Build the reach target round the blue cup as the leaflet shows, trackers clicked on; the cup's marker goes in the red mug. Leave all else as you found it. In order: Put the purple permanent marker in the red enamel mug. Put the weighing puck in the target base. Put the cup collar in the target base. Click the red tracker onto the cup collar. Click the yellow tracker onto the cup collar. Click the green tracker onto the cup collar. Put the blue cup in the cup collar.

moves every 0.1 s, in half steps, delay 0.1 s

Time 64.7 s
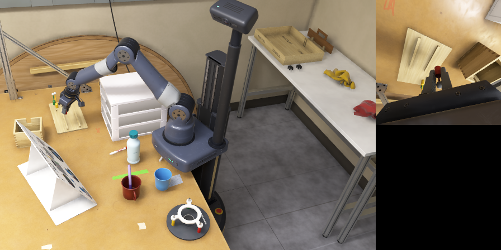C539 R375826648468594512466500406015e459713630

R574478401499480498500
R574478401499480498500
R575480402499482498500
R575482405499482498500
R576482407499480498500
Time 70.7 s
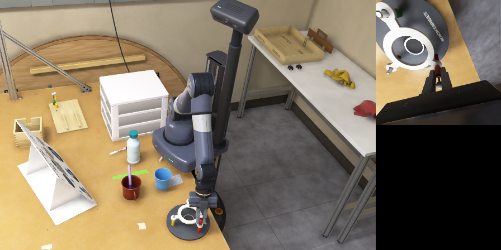C539 R545837499501594466600500504015e533711564

R498522501
R498522501
R498522501503502500500
hold
hold
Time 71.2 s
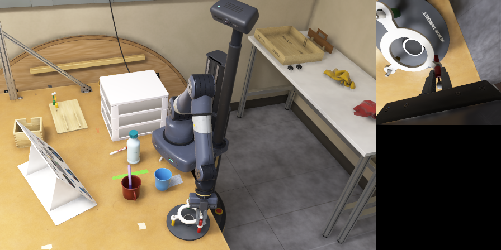C539 R545837499500594465600501503015e534711563

R498512501
R498502501
R498496501
R498494501
hold
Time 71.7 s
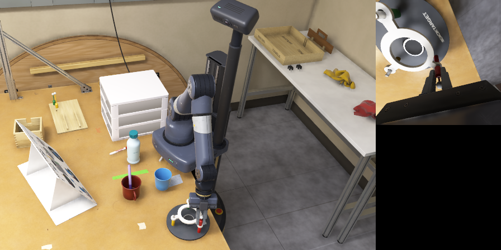C539 R545837499500594466600501503015e534711564

hold
R498494501500500500511
hold
hold
hold
hold
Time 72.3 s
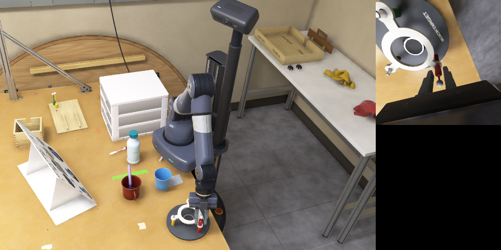C539 R545837499500594466600501503026e533710564

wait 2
R499482506
R499462511
R500440516
R494430521
R468436539500508500500
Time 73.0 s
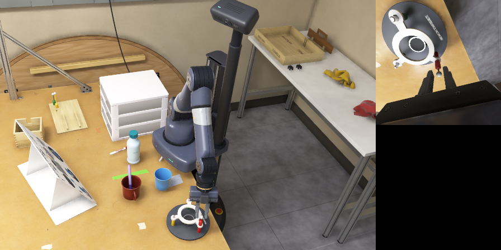C539 R545827501500594466600501503026e532706570

R437450559500518500500
R416464571498524501500
R409470575498528501500
R403474577500530500500
R400478577500532500500
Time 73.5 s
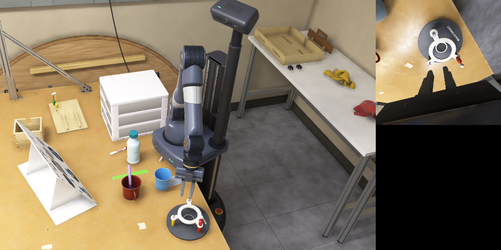C539 R523815520493594466598501481026e522694593

R400480577498534501500
R398482578498534501500
R397482576498534501500
R396484575498536501500
R394486576500538503500
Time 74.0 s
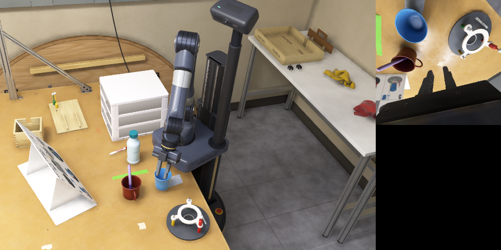C539 R496810541482593468587500451026e518690612

R395488578500538503500
R395488578500538503500
R393490577500540503500
R394492579500542503500
R394492579500542503500
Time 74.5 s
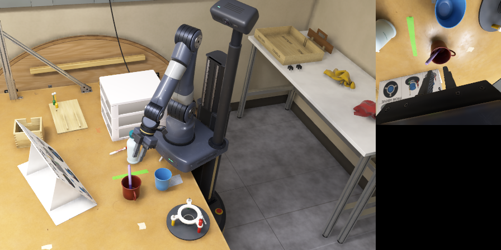C539 R469807561471593475564499423026e519689620

R394494582500542503500
R394496582501542504500
R396498582501542504500
R398500583500542503500
R397500586500540503500
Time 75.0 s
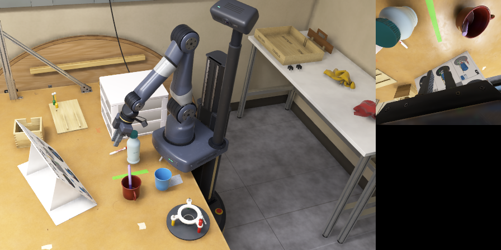C539 R444806580463592486534499406026e515689618

R402502588503540503500
R403504590503540503500
R406506590501538504500
R408508593501536504500
R412508595503534503500
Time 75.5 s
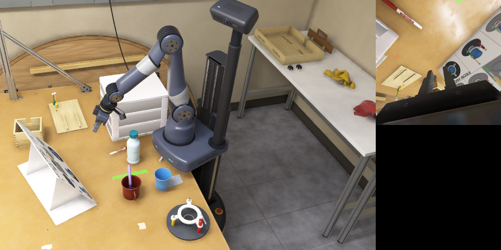C539 R416808606459591501495499400026e497692616

R413508596501532502500
R418510598501530502500
R419512600503530503500
R421512603503528503500
R424512603501524502500
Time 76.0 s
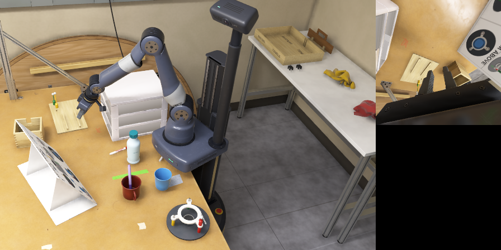C539 R396810630460591513470500405026e482697620

R427512603501522502500
R428514605501520502500
R431514605501518502497
R434516606501516502500
R435518607501514502500
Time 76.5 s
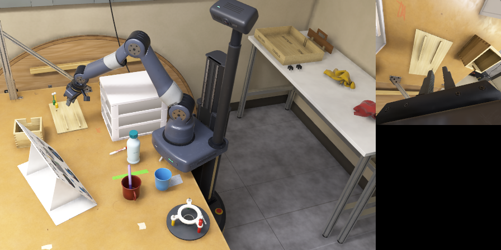C539 R375814661463591521452500412023e463710634

R437520606501510502500
R438522602503508503500
R443530595503508503500
R451536579501506502500
R464538550
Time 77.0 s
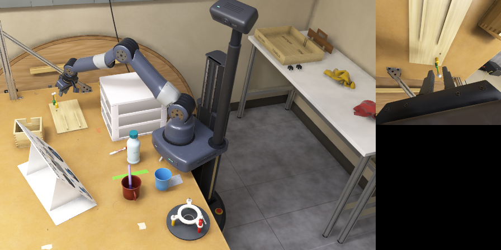C539 R359822687464590524445500417023e450728647

R479534522
R492518506
R498506501
hold
hold
hold
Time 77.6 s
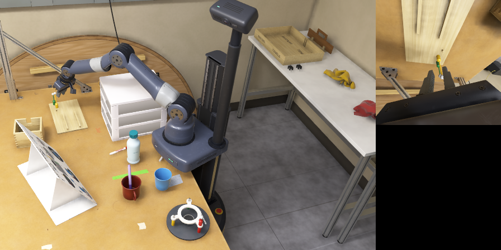C539 R356827690464590524445500417023e447733649

hold
R503498497
hold
R503496497
hold
R502498499
R500502500
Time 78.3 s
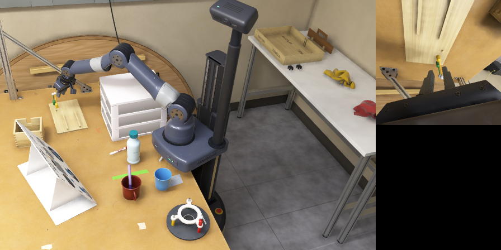C539 R357827690464590524445500417023e447733649

R497510503
R492522506
R486540511
R480554514
R477560516
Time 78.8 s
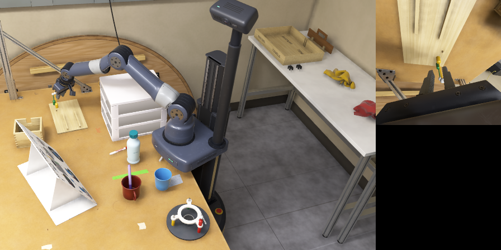C539 R354834691464590524444500417023e443741651

R477558516
R480554514
R483546511
R488532510
R492518506
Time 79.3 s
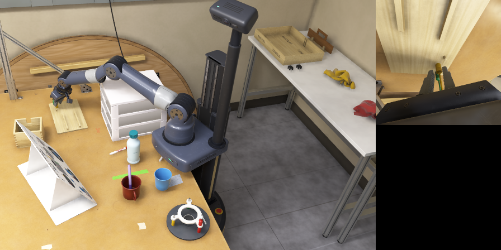C539 R348848695464590524444500417023e438754653

hold
R502500499
R502498499498500501477
hold
R503498500500500500500
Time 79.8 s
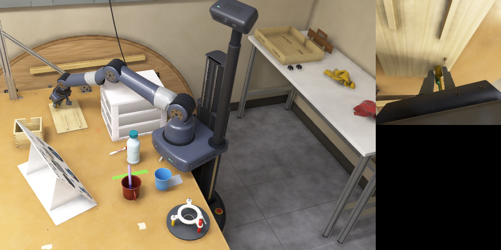C539 R347850696464590524445500417019e438757654

hold
hold
hold
R502482499
R502464499
R505446493
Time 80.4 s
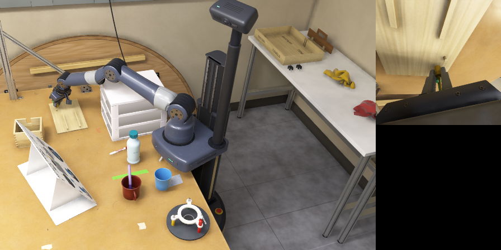C539 R347847696464590524445500417015e438755654

R512438483
R529446453500498500500
R546462424500496500500
R555470409500496500500
R557474405500496500500
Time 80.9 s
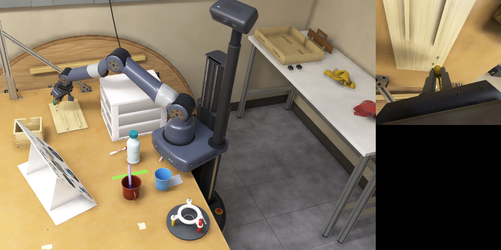C539 R356835681463590523446500416015e445735645

R557478405500494500500
R558480404499494498500
R558480404499496498500
R558480404499496498500
R559480405499494498500
